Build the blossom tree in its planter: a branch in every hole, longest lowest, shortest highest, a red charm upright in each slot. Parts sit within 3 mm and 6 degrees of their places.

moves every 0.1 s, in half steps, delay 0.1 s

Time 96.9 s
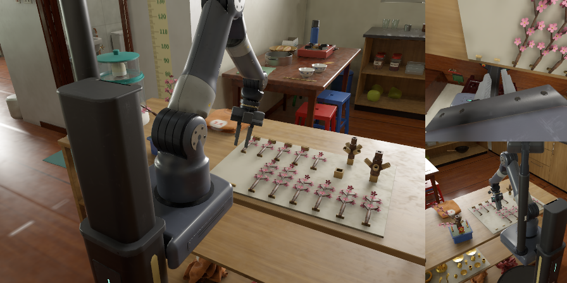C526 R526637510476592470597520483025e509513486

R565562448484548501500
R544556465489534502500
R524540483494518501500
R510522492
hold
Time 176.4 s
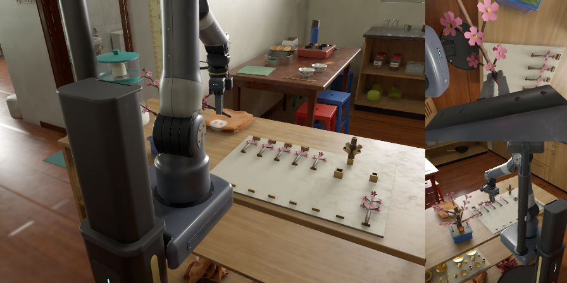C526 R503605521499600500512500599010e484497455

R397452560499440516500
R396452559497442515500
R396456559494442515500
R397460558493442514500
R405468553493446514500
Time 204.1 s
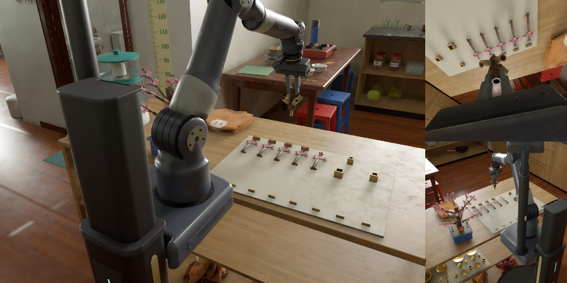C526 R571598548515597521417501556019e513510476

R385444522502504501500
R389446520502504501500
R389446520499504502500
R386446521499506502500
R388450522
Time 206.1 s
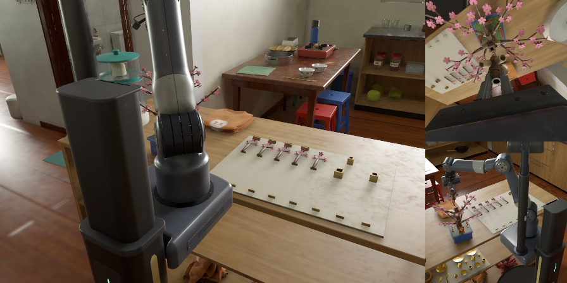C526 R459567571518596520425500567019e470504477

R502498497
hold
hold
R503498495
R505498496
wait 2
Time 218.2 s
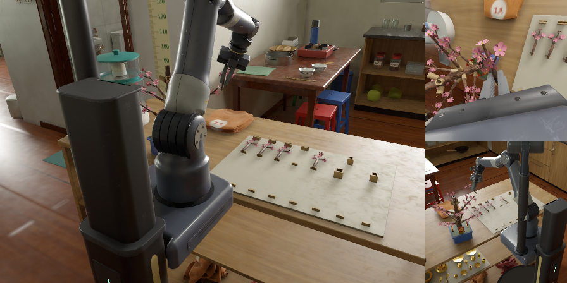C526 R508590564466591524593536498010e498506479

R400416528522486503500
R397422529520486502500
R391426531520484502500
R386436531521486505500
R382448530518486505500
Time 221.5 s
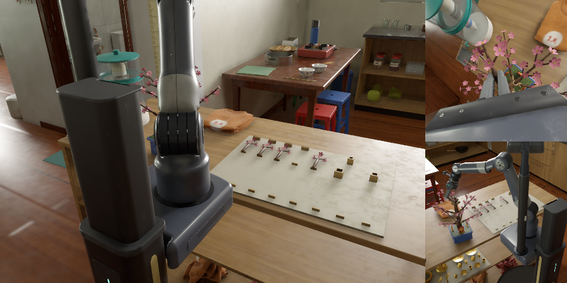C526 R456581585467587537593524528010e478506482

R503510485
R504508488
R502504490
R500502493
hold
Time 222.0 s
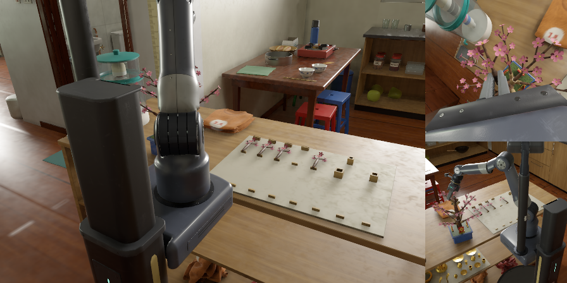C526 R457584582467587537593524528010e478505480

hold
hold
R502500497500500500515
hold
R501498498
hold
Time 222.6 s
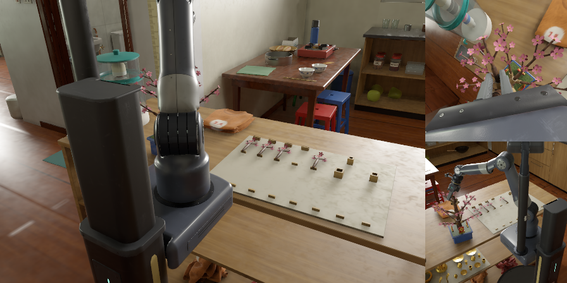C526 R457584582467587537593524527023e478505480

hold
hold
hold
R508482491
R516462484
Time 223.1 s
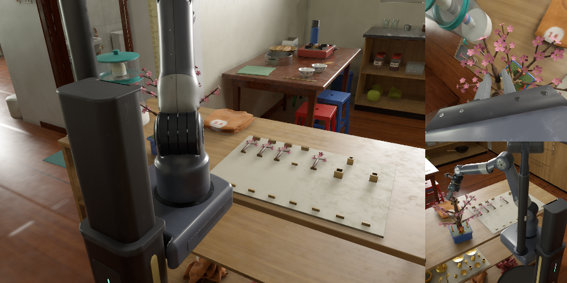C526 R456584582467587537593524527025e478505480

R520450478
R527452475500502500500
R551464475497506498500
R577486473491510496500
R596516469487514494500
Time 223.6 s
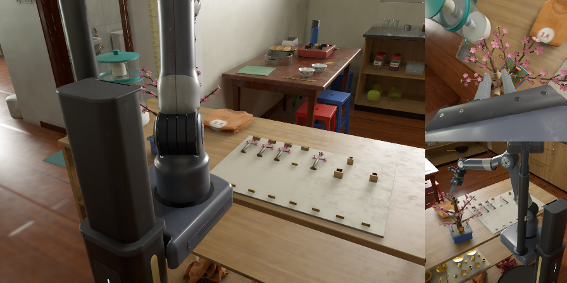C526 R464573577468587537594524525025e480501473

R606544466486516493500
R612556465483518493500
R612560465483518493500
R610562467483518493500
R609562466483518493500
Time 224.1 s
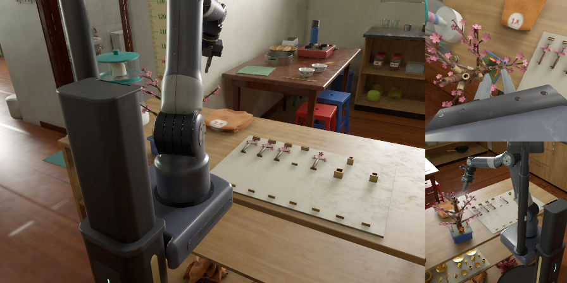C526 R490582569477593529597521509025e487502473

R606562466483516493500
R607562465485516494500
R607564465485516494500
R605564464483516496500
R604564465483516496500
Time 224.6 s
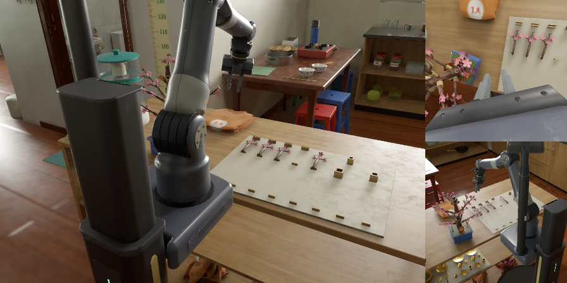C526 R522602559486598516598516489025e498507480

R604564465483516496500
R603562467483516496500
R603562467483516496500
R602562466483516496500
R604564465482514497500
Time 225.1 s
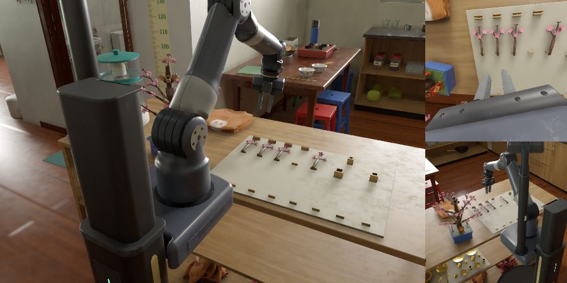C526 R551620549490599501595510472025e514518489

R603564464484514499500
R602564466484514499500
R602566466484514499500
R598564468486514500500
R590560468487512501500
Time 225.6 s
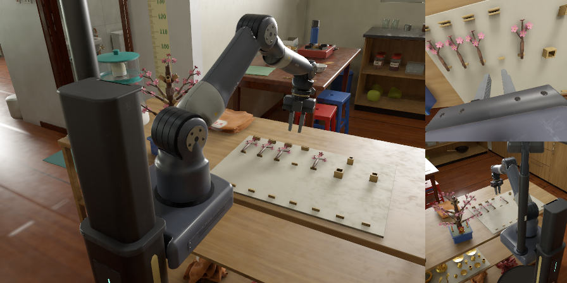C526 R580638540490599487591504458025e534539495

R580556473487510501500
R558544479491506499500
R535530488496504499500
R516512494
hold
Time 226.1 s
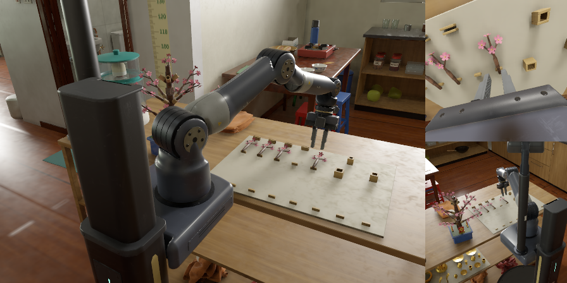C526 R599652533487597478586500450025e547562496

hold
hold
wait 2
R497498501
hold
R497498501
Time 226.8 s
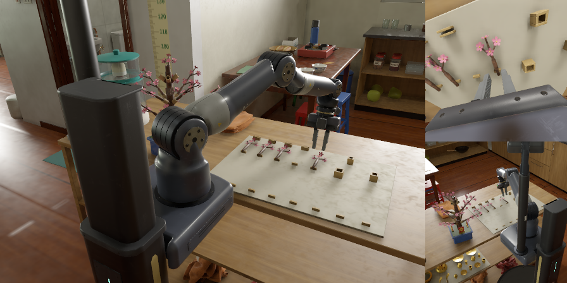C526 R599652533487597478586500450025e547563496

hold
hold
R496516495
R494534491497500501500
R495544489
R496544492
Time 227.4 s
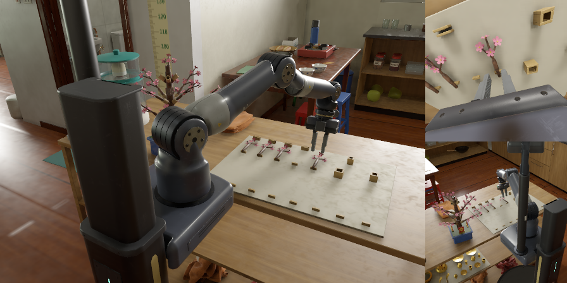C526 R599655533487597478586500450025e547564497

R496538495
R498530496
R499526497
R498522499
R498512499
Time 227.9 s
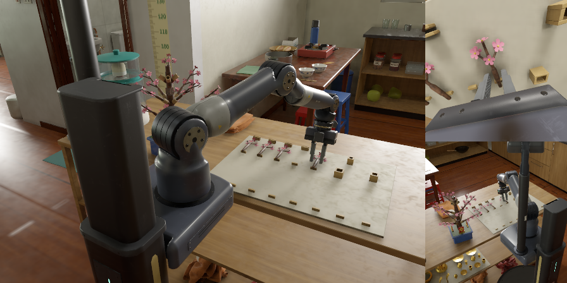C526 R598666532487596477586500450025e548570497

hold
hold
R500498500500500500475
hold
hold
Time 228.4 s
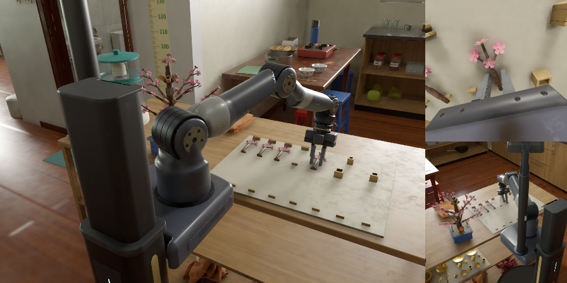C526 R598668532487596477586500450019e548572497

hold
hold
hold
R498478499
R496454499
R480440501501496498500
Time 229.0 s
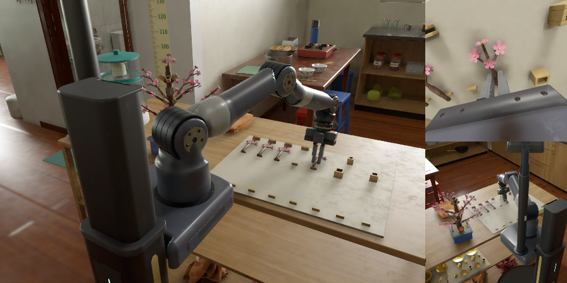C526 R598665532487596477586500450010e548570497

R461432504503490499500
R440418510504484498500
R422404511507480497500
R412402512507476497500
R410404513508472498500
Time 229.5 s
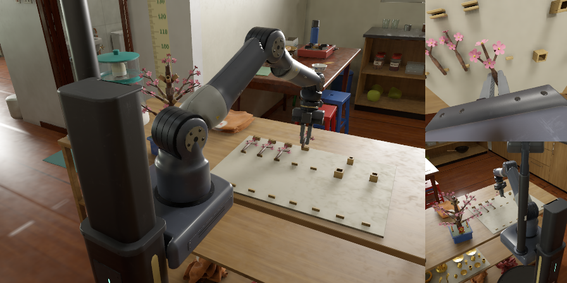C526 R583643534492598480593499462010e538545496

R407408516511466498500
R404414516511460498500
R401414517513454499500
R398416517516452501500
R395418518518450503500
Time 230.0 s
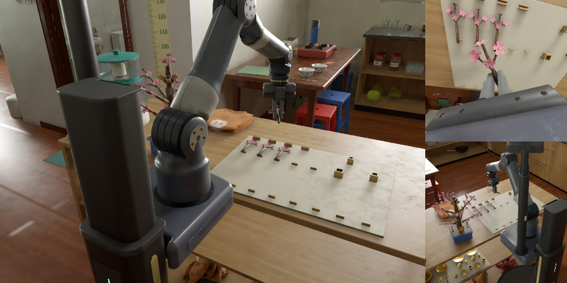C526 R557619539500599489600499499010e516519488

R395420518518448503500
R394420519517446504500
R393422518517444507500
R391424520516444511500
R390424519515442513500
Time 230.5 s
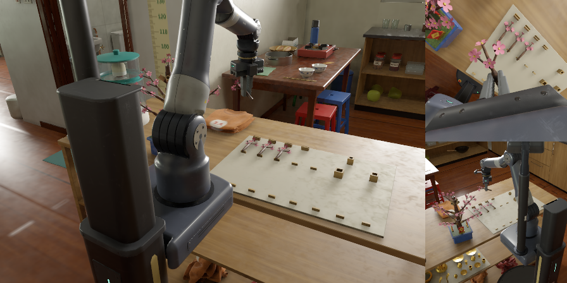C526 R531600544499600505590499543010e497503473

R387426519515442513500
R383428519514442515500
R378432518511444515500
R379436516509446516500
R377442517507446517500
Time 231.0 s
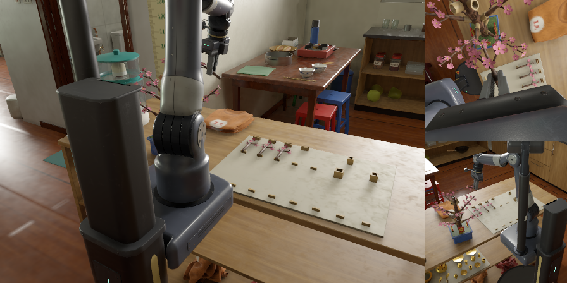C526 R495578550481597513551499586010e486499464

R374450517506448519500
R369458517505452518500
R369468517503456517500
R375480516500462514500
R386492514499468512500
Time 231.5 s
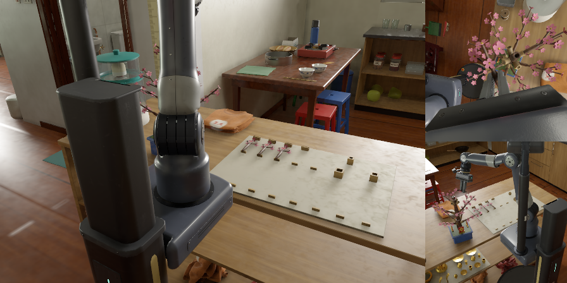C526 R460567554463593504508499600010e481499467

R413500510500478510500
R444502507500488507500
R475502505
hold
hold
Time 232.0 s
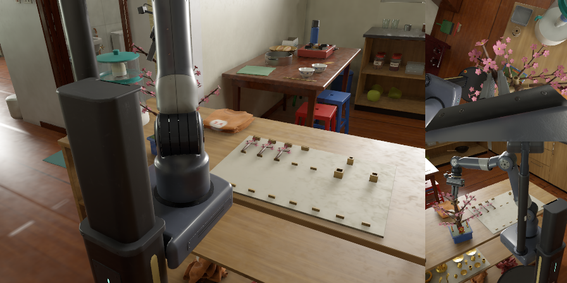C526 R443567557457590498493500600010e476502474

hold
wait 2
R504500498
R505500496
hold
hold
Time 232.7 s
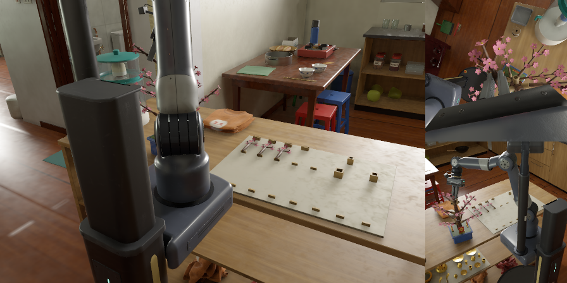C526 R444568557457590498494500600010e476502474

hold
R495510511
R487524525
R482534536497502501500
R479538541
R479536537500502500500
